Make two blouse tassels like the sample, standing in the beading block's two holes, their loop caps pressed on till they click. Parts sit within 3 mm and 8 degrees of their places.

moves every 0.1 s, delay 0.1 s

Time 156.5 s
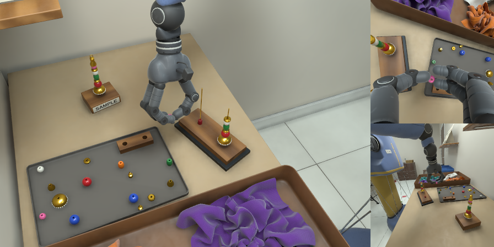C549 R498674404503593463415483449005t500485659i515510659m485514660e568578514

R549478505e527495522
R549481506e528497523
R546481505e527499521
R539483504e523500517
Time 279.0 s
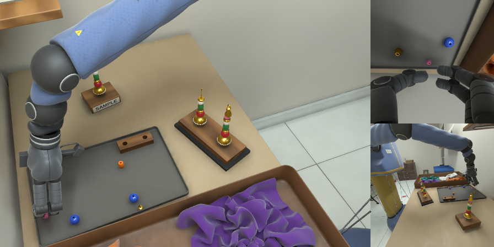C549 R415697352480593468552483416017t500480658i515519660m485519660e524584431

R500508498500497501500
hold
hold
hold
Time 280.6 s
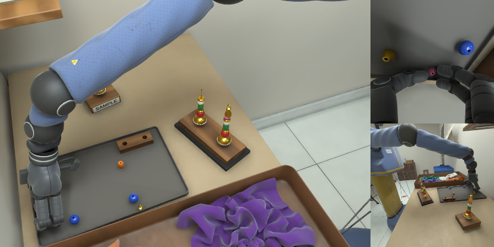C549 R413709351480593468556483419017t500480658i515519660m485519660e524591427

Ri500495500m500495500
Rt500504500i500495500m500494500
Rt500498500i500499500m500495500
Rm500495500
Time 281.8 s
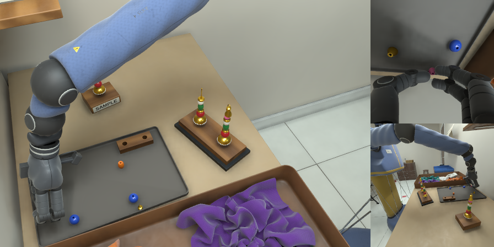C549 R417701351480592468556484418005t500485659i515514660m485510659e524586432

R542485510500498500500
R544485515500494499500e511485539
R544486519500491499500e512484538
R542484524500490499500e515486540
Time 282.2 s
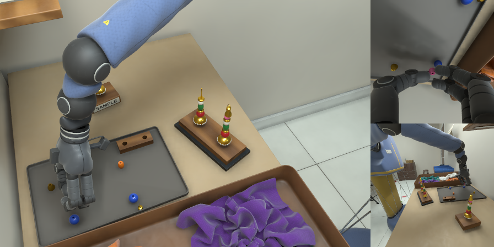C549 R435695357481592467560484422005t500484659i515514660m485510659e529579451

R541483528500489499500e517488541
R541484532500488499500e519490541
R539480534500488499500e520484538
R540483534500489498500
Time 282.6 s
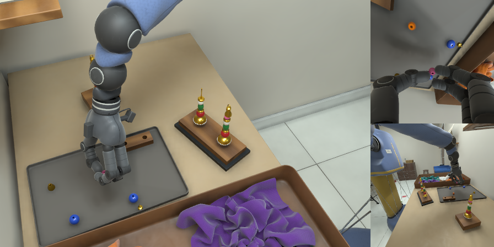C549 R455687372487593464574485434005t500484659i515514660m485510659e539569476

R540482533500489499500
R539482534500489499500
R539482534501489499500e524488532
R539483534501488499500e526488532
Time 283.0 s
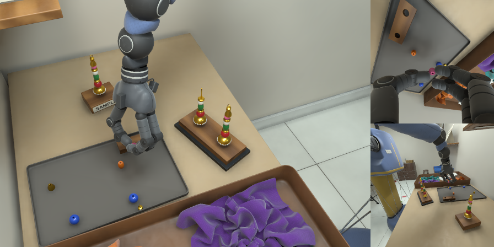C549 R470680386492592463582485445005t500484659i515514660m485510659e548566490

R539482534500488499500e528490532
R539482534500489498500
R539482533501489498500
R539483533501489499500
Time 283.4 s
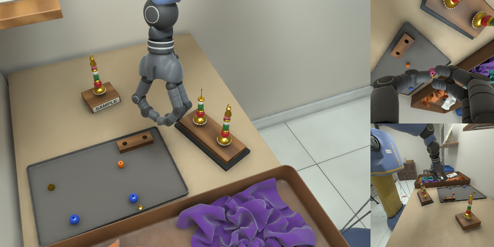C549 R487673401499593462590485460005t500484659i515514660m485510659e562560506

R539482533500488499500e531494527
R538482533500489499500e532494526
R536483531501490499500
R529487525501491499500
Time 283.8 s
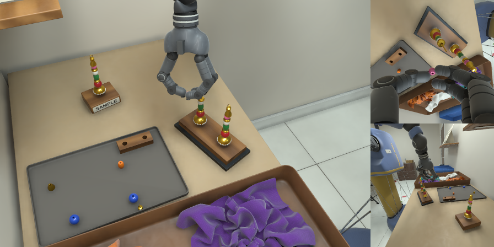C549 R504665416505593463596485474005t500484659i515514660m485510659e576558519

R520491517500494499500
R510495508500497499500
hold
R501498499501499499500
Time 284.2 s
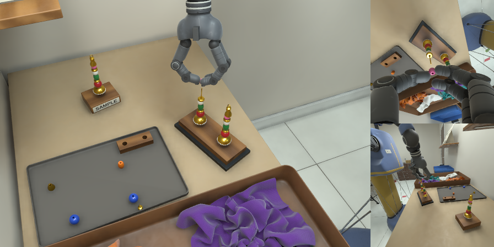C549 R511662423507593463597485482005t500484659i515514660m485510659e585558526

R501498499
R501499499
R502502499501500500500
R502504499501500501500
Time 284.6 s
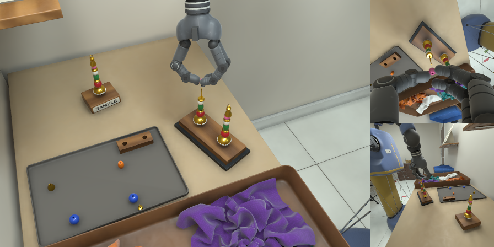C549 R511663423508593464597484482005t500484659i515514660m485510659e584558525

R501504499501500501500
R501504499501500501500
R501503499
R502502499
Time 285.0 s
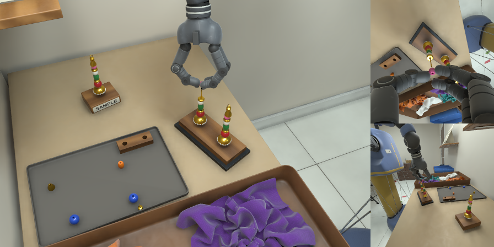C549 R511665423507593465597486482005t500484659i515514660m485510659e584559525

R501503499
R501504499
R501504499
R501505499
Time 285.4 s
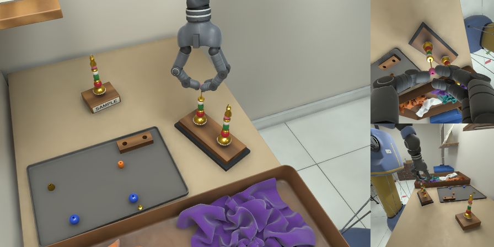C549 R511667422507593465597486482005t500484659i515514660m485510659e583559525

R501509500e499502500
R501513500
R501514499
R502513499
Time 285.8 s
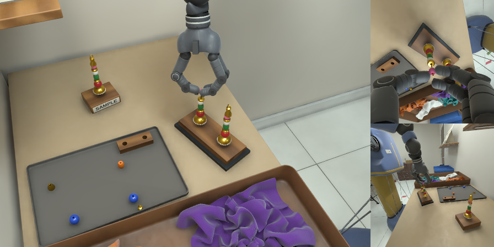C549 R511673423507593465597486482005t500484659i515514660m485510659e582561524

R502507499
hold
hold
R501498499
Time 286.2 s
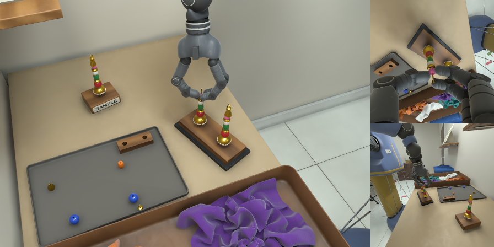C549 R511675423507593465597486482005t500484659i515514660m485510659e582562524

Ri500498499
Rt500501500i500499500
Rt500499500i500501500m500501500
Rt500498500i500502500m500503500
Rt500496500i500504500m500504500
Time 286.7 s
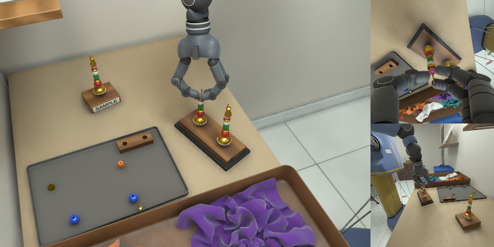C549 R511675423507593465597486482006t500484659i515515660m485510659e582562524

Rt500494500i500506500m500509500
Ri500504500
Rt500498500
Rm500503501
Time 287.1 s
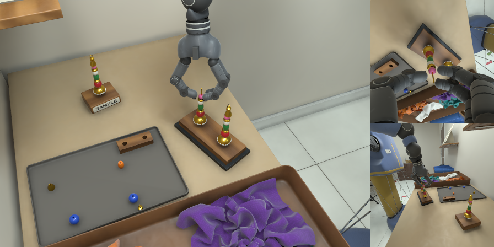C549 R511675423507593465597486482018t500478659i515520660m485518659e582562524

hold
R501497499
R501489499
R501480499
R501474499500501500500
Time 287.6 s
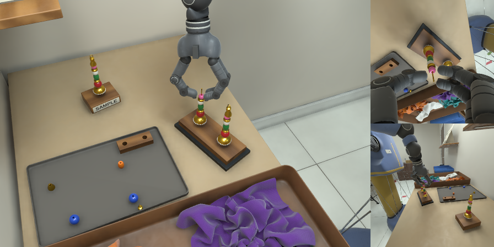C549 R511674423507593465597486482018t500479659i515520660m485520660e582562524

R498473497500503500500e503490500
R487480490501507500500
R474490483502512500500
R464505478502516500500
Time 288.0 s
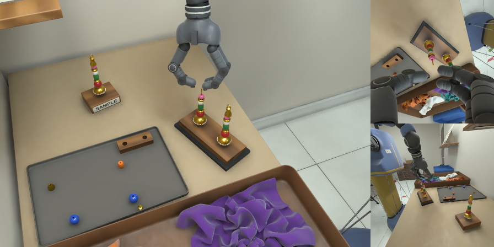C549 R507663420504594465596486474018t500479659i515520660m485520660e579557521

R459515475501517500500e470503477
R458518474501517500500e468505474
R459518474501518501500e468508472
R459519474502518501500e468510471
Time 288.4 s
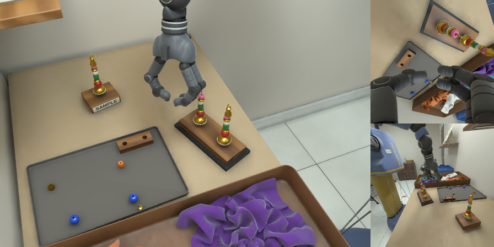C549 R491669411498594467587486453018t500479659i515520660m485520660e569558512

R459519474502518501500e467511467
R458519474501518501500e469513467
R457519474501518501500e469514464
R457519475501518501500e469515461
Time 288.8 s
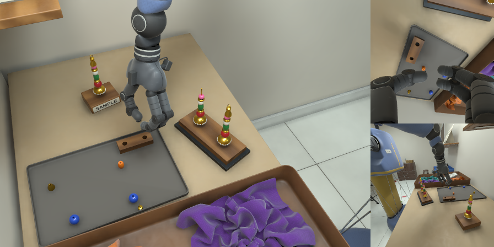C549 R471678399490595471571487431018t500479659i515520660m485520660e554561497

R458519474501518500500e470517459
R458518474501518500500e471519457
R458518474501518501500e473518455
R457518475502518501500
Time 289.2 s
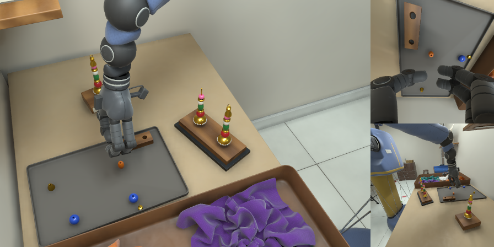C549 R452688388484596477549487414018t500479659i515520660m485520660e541567479

R457517477502517500500
R457515480501517500500
R458514483501516501500
R457512484501510501500
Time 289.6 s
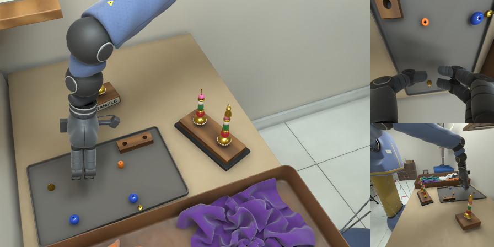C549 R430697377480597484522488403018t500479659i515520660m485520660e529578451

R459510487501505501500e485519444
R467508491e490517452
R476503494e494515464
R488500498500500502500e497510479
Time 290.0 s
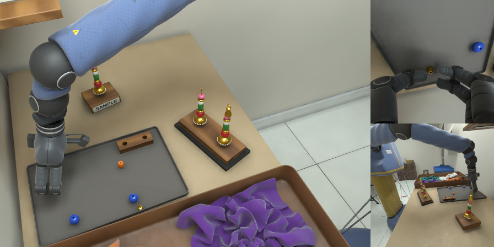C549 R415702372480597486515489402018t500479659i515520660m485520660e525583434

hold
hold
R502501500
hold
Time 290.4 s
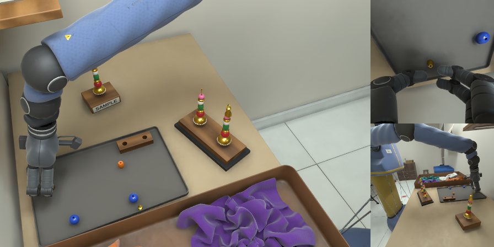C549 R411702372479597486515489402018t500479659i515520660m485520660e524584431

hold
R501504500
R501511502
R501515501
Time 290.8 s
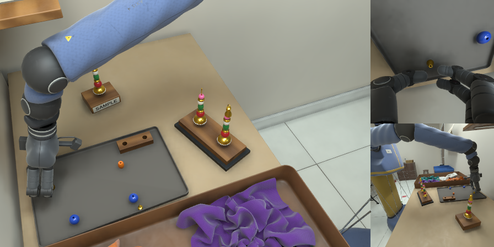C549 R411704372478597486515489402018t500479659i515520660m485520660e524586430

R502514500
R502508499
hold
hold
